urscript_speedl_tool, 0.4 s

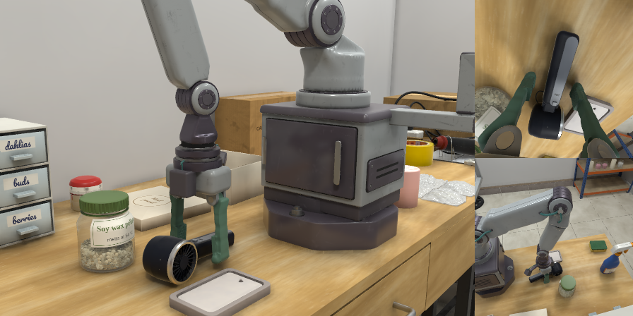R -56 280 701, 0 100 0, 83 0 -56, 62. Camera 304, 0 21 98, 100 0 0

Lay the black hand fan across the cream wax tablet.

speedl(in_tool([0.000, 0.000, 0.000, 0.00, 0.00, 0.00]), a=5)
rq_move(225)
